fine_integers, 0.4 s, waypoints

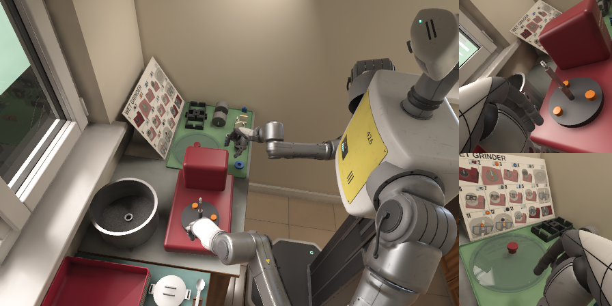R 447 -319 119, 39 23 -89, 57 -82 3, 35, tips 13 16 134, 16 85 135, 7 47 80, -11 43 71. L 492 136 180, 13 -5 -99, -72 68 -13, 31, tips 15 -27 134, 25 -74 135, 7 -74 136, -11 -74 132. Base. Camera 433 550 1101, 2 -65 -76, -99 -12 8
44722,-31899,11897,-28141,-8973,-6857,3450,1284,1573,13422,1633,8545,13545,691,4741,8009,-1088,4329,7130,49187,13642,17983,-12007,27872,-1497,3053,1474,-2737,13418,2472,-7400,13547,668,-7419,13576,-1116,-7428,13152,0,0,0

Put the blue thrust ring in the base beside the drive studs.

40285,-32350,5500,-29667,-5016,-6397,3445,1310,1548,13423,1635,8559,13546,677,4700,7982,-1090,4328,7139,60692,21175,19800,-16753,25244,-2065,3045,1492,-2746,13420,2516,-7454,13549,666,-7414,13579,-1114,-7435,13150,10,7,3
